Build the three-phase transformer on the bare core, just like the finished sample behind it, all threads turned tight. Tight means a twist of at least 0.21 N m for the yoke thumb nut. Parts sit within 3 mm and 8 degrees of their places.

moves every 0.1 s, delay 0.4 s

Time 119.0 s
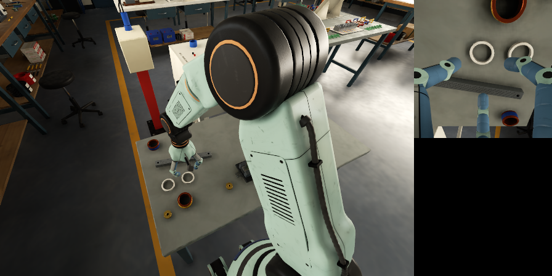C549 R476645343500600500401501510068t500458647i536520646m464521646e514519299

R501536501
R500539500
R500535500
R501525500
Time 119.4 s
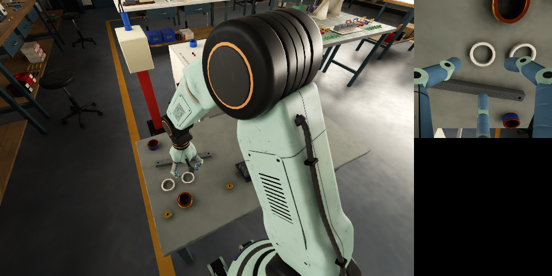C549 R477650343500600500401500510068t500458647i536520646m464521646e511522302

R501516500
R500508500
hold
Rm500500501
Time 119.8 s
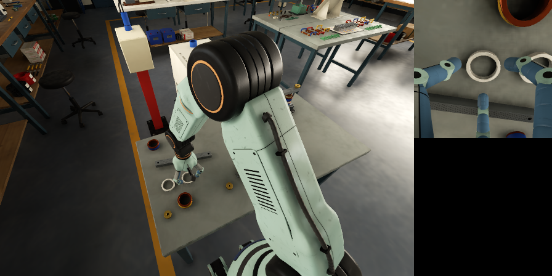C549 R477666343501600500401501510068t500458647i536520646m464521646e506531310

Ri500501501
Rt500506500i495498501m504497501
R500501499t500512499i490495500m510494500
R499501498t500513500i489494500
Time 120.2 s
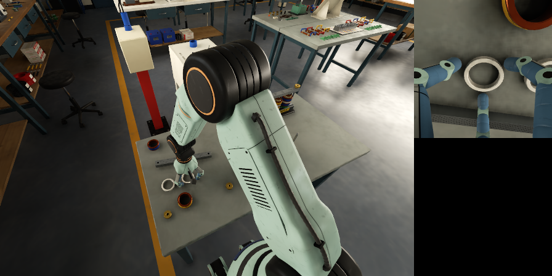C549 R477668344500600501401500510068t500458647i536520646m464521646e505532311

Rt500505500i495497500m504498500
Rt500503499i495497498m505497498
Rt500508497i489493496m512494496
Rt500513495i483490493m517490493
hold
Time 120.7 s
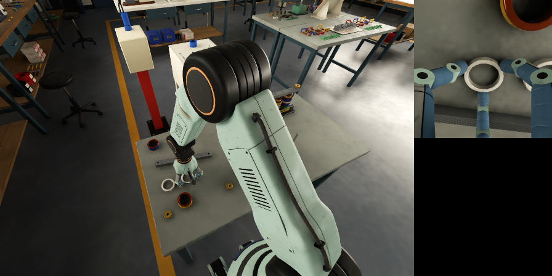C549 R476668343500600501401500510053t500467647i530517647m469517647e505532310

R500499500i484491494m516491494
R501492501
R502482502
R506469502
R511459502
R521457503
R530460505
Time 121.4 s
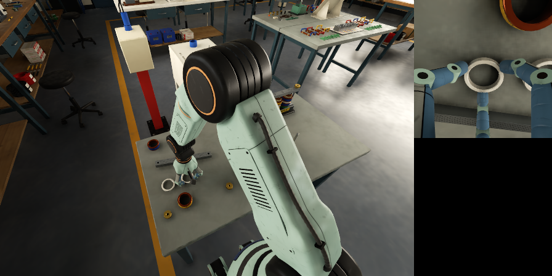C549 R477667343500600501401500510051t500468646i530517646m470517646e506531310

R539466507
R545472508
R548476507500500500500
R549476508
